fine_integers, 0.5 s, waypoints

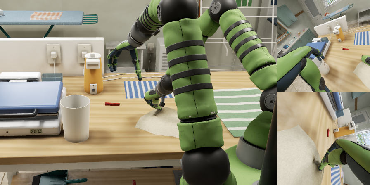R 653 -382 46, 8 -57 -81, 97 23 -7, 0, tips 17 33 146, 15 49 144, 7 35 70. L 626 -115 315, 0 0 -100, -100 0 0, 118, tips 15 27 141, 23 -110 144, 6 -110 144. Camera -303 963 923, 56 -70 -44, -77 -64 3
65297,-38241,4603,16077,20928,-5931,0,1672,3328,14606,1536,4888,14396,658,3492,7037,62650,-11522,31532,-22211,22216,46,11810,1511,2746,14094,2315,-11016,14384,612,-11026,14370

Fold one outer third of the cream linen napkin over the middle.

64138,-34647,4968,13654,18640,-7903,0,1532,3776,14529,1538,4438,14246,668,3486,7197,62644,-11541,31522,-22206,22218,19,11810,1511,2746,14094,2315,-11016,14384,612,-11026,14370
